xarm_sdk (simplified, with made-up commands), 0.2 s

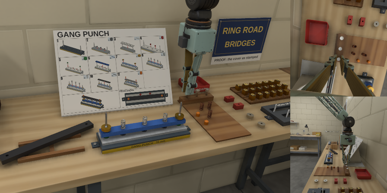R 955 134 70, 0 0 -100, -100 0 0, 14. Camera 142 645 533, 81 -33 -48, -35 -94 6
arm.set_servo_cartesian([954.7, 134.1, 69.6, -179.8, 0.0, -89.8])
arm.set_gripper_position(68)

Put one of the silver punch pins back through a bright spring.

arm.set_servo_cartesian([954.7, 134.1, 74.7, -179.7, 0.0, -89.8])
arm.set_gripper_position(0)
